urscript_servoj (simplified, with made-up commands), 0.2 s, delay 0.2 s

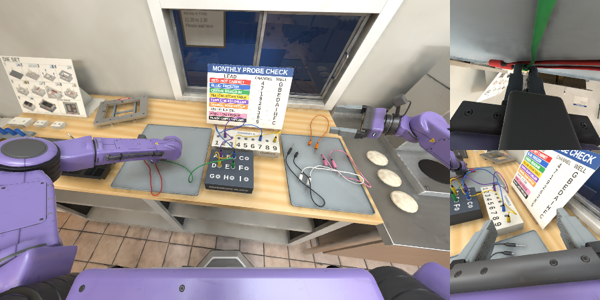R joints 130 83 42 82 11 -70 95, 565 -414 224, 52 81 -28, 85 -46 25, 94. L joints 100 40 51 98 -92 -115 -7, 557 363 25, 30 77 -57, -93 36 -1, 11. Torso joints 826. Base. Head 0 52. Camera 125 -1 596, 62 0 -78, 0 -100 0
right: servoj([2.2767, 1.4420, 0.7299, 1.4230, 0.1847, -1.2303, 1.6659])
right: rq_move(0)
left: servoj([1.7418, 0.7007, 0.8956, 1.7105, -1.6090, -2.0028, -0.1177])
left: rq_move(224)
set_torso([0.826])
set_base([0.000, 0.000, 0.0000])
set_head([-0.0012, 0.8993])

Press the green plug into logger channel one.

right: servoj([2.2785, 1.4430, 0.7303, 1.4245, 0.1825, -1.2300, 1.6680])
left: servoj([1.7707, 0.7115, 0.8959, 1.7317, -1.5817, -2.0199, -0.1240])
left: rq_move(255)
set_base([0.000, 0.000, 0.0004])
set_head([-0.0010, 0.8970])
